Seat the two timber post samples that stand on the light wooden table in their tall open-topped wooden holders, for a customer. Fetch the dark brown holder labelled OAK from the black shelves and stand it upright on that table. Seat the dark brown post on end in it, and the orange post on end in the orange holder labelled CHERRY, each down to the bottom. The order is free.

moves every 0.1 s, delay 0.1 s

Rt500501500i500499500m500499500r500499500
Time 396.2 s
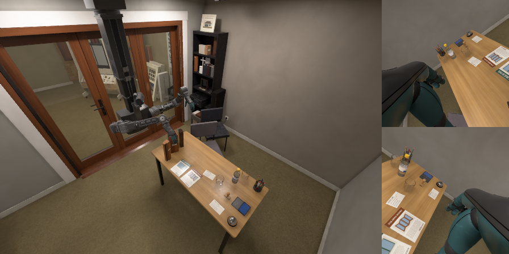C539 R457747513500600500569500428096t515488623i521606624m504606625r487607622e350718518 L493735636500600500431500572096t515512623i521394624m504394625r487393622e449756703

R496506507t500512501i500488501m500488500r500488500
R491515517500499500500t500511501i500492501
R485523527i500494501m500495500r500495500
R481529534500498500500i500499500m500500499r500497500
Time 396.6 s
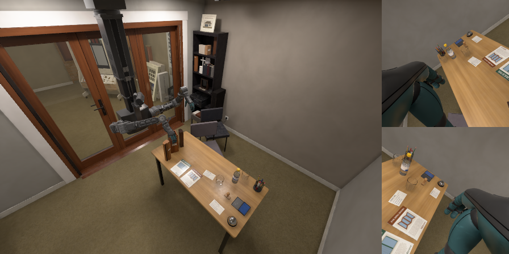C539 R454751518500600500570499428083t515498624i521596625m504596625r487596622e349718516 L493735636500600500431500572096t515512623i521394624m504394625r487393622e449756703

R479532537500498500500t500508501i500494500m500498500
R479533537500498501500t500501500i500497500
R479532538501498501500t500507501i500498501
R479532538501498500500t500497500i500501500m500499500
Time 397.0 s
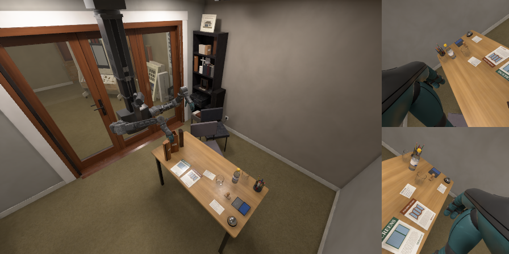C539 R446764532500600499571499430075t515503625i521592626m504594625r488594622e344718512 L493735636500600500431500572096t515512623i521394624m504394625r487393622e449756703

R479533538501498500500
R480533537500498501500
R482529533500498501500
R486523526
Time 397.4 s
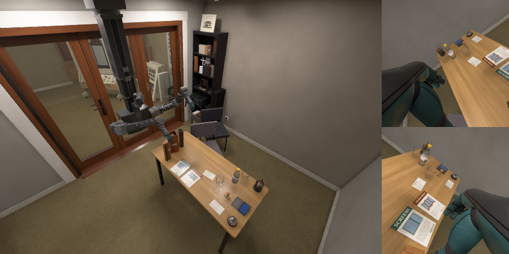C539 R437778548500600500573499432078t515501625i521593626m504594625r488594622e344718511 L493735636500600500431500572096t515512623i521394624m504394625r487393622e449756703

R491514516
R496506507
hold
hold
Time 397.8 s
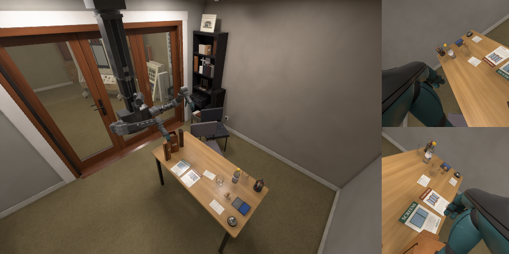C539 R434783553500600500574500433078t515501625i521593626m504594625r488594622e345719512 L493735636500600500431500572096t515512623i521394624m504394625r487393622e449756703

R499505501500496500500
R497512502500492500500
R496516503500490500500
R496518503500490500500
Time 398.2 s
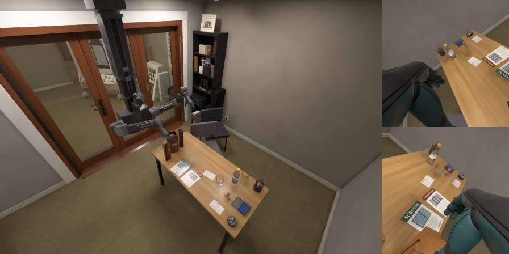C539 R433786554500600500578500438078t515501625i521593626m504594625r488594622e345720510 L493735636500600500431500572096t515512623i521394624m504394625r487393622e449756703

R497520502500492500500
R498521501501495500500
R499520500
R500519500
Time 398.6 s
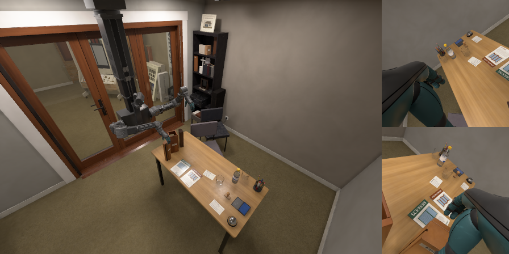C539 R432794555500600500584500446078t515501625i521593626m504594625r488594622e344724508 L493735636500600500431500572096t515512623i521394624m504394625r487393622e449756703

R500511500
R500504500
Re500496502
hold
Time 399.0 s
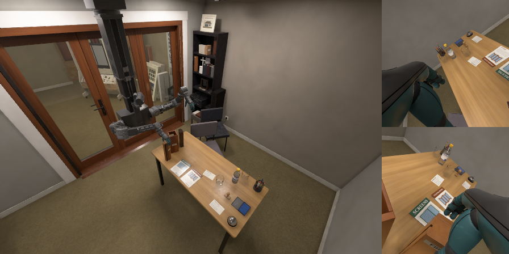C539 R432798555500600500584500446078t515501625i521593626m504594625r488594622e345726507 L493735636500600500431500572096t515512623i521394624m504394625r487393622e449756703

hold
R500500500t500503500i500496500m500495500r500495500
hold
Ri500496500m500495500r500495500
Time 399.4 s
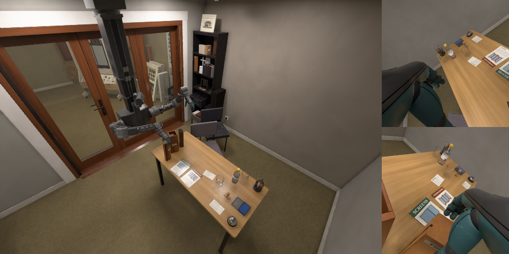C539 R432798555500600500584500446074t515502625i521591626m504591625r488591622e345725508 L493735636500600500431500572096t515512623i521394624m504394625r487393622e449756703

Rt500503500i500496500m500495500r500495500
Ri500496500m500495500r500495500
Rt500503500i500496500m500495500r500495500
Rt500503500i500496500m500495500r500495500
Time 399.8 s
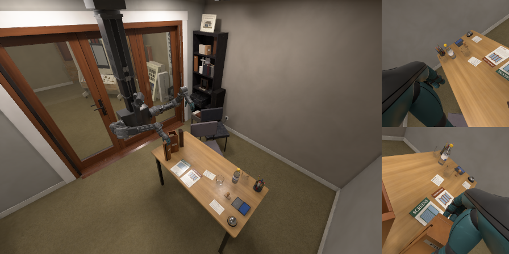C539 R432798555500600500584500446065t515505625i521586626m504585625r488585622e345725508 L493735636500600500431500572096t515512623i521394624m504394625r487393622e449756703

Rt500503500i500496500m500495500r500495500
Rt500503500i500496500m500495500r500495500
Rt500503500i500495500m500495500r500495500
Rt500503500i500495500m500495500r500495500
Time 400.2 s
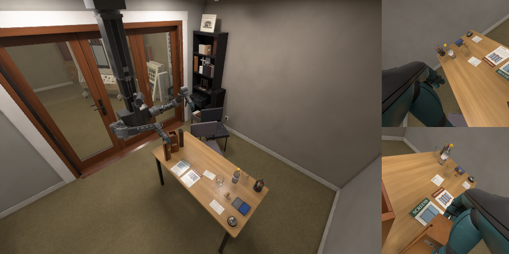C539 R432798555500600500584500446056t515508625i521581626m504579625r488579622e345725508 L493735636500600500431500572096t515512623i521394624m504394625r487393622e449756703

Rt500504500i500495500m500495500r500495500
Rt500504500i500494500m500501500r500495500
Rt500504500i500494500m500502500r500495500
Rt500500499i500499500m500499500r500496500
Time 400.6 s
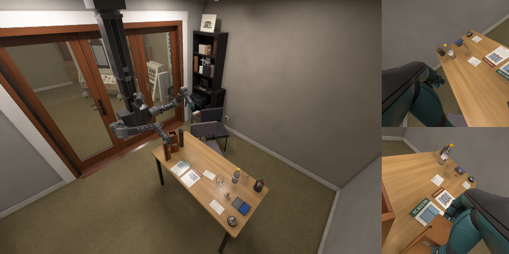C539 R432798554500600500584500446049t515512625i521575626m504576625r488573622e345725508 L493735636500600500431500572096t515512623i521394624m504394625r487393622e449756703

Rt501517498i500491498m500493499
Rt503535492i500481495m500488497
Rt504547484i499474491m500486495
Rt504545485i499473492
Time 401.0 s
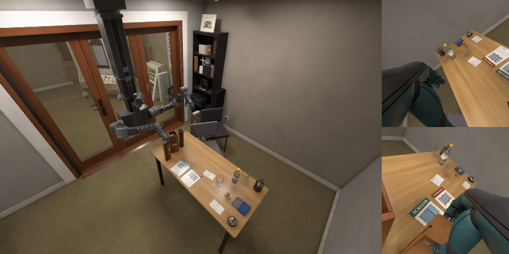C539 R432798554500600500584500446044t515516624i521574625m504575625r488570622e345725508 L493735636500600500431500572096t515512623i521394624m504394625r487393622e449756703

Rt504546483i499470490m501483495r500497500
hold
hold
hold
R500484500
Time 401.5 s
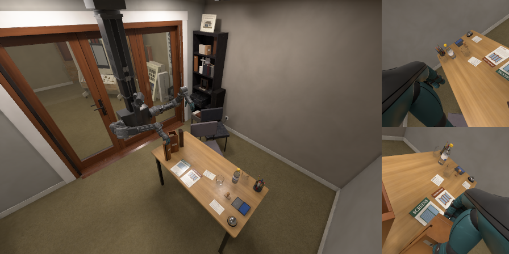C539 R432798554500600500584500446043t515516624i521575625m504575625r488567622e345725508 L493735636500600500431500572096t515512623i521394624m504394625r487393622e449756703

R500468500500498500500
R501452500500496500500
R501445500500493500500
R501441500500491500500
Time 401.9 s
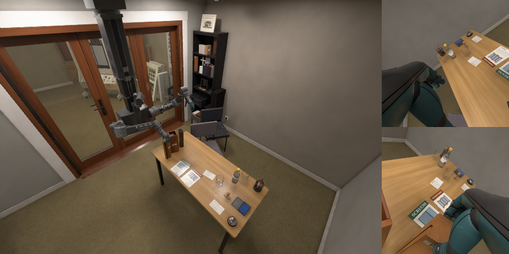C539 R432787555500600500585500448043t515516624i521574625m505575626r488567622e342721507 L493735636500600500431500572096t515512623i521394624m504394625r487393622e449756703

R501442499500490500500
R501444499500489500500
R501444499500489500500
R500444499500490500500
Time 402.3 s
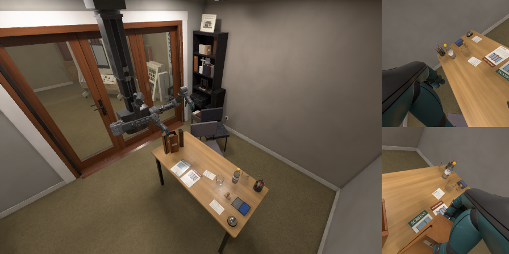C539 R432764555500600500592500460043t515516624i521574625m505575626r488567622e336716507 L493735636500600500431500572096t515512623i521394624m504394625r487393622e449756703

R500444500500490500500
R501444500500489500500
R502445502500489500500
R504446508500487500500
